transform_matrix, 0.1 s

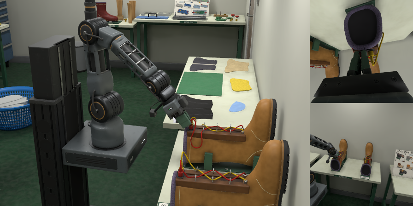R 413 -79 175, 59 -1 -81, -1 100 -2, 6. Base. Camera 668 -1458 799, -25 90 -36, 96 26 0
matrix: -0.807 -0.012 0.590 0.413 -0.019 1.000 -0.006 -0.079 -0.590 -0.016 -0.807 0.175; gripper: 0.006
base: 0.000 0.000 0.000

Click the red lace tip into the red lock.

matrix: -0.821 -0.016 0.571 0.413 -0.019 1.000 0.000 -0.079 -0.571 -0.010 -0.821 0.166; gripper: 0.000
